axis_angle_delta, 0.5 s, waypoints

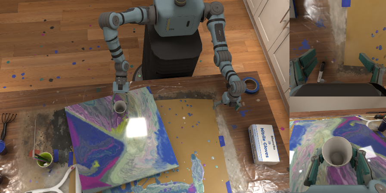R 530 -388 140, 80 -13 -58, -15 -99 1, 61. L 556 209 83, 2 -1 -100, -4 -100 1, 116. Camera 1212 -419 1557, -46 11 -88, 13 99 5

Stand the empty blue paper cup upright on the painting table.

right position: -1.8 -9.8 0.1; rotation: -0.01 -0.01 -1.00 16.6; gripper: 5.9
left position: 2.8 -3.1 1.0; rotation: -0.15 -0.43 -0.89 18.8; gripper: 9.4
